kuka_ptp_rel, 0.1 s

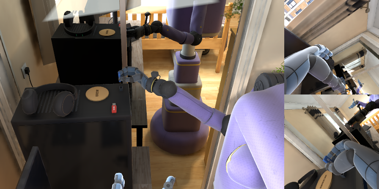R joints 2 24 27 108 -3 -33 109, 493 -565 1375, 99 9 -5, 9 -99 4, 14, tips 17 26 105, 26 56 106, 7 56 106. L joints 32 21 -15 127 66 -55 91, 425 64 1541, -11 -99 13, -98 13 13, 83, tips 17 11 104, 26 -92 107, 7 -92 107. Torso joints 672. Camera 444 391 2008, -3 -80 -61, -100 3 1

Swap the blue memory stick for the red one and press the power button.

R: PTP_REL {A1 -1.11, A2 4.05, A3 -1.44, A4 -0.79, A5 2.85, A6 0.34, A7 -1.22}
R: GRIP(0.4)
L: PTP_REL {A1 0.05, A2 0.00, A3 0.01, A4 -0.03, A5 0.02, A6 -0.02, A7 0.02}
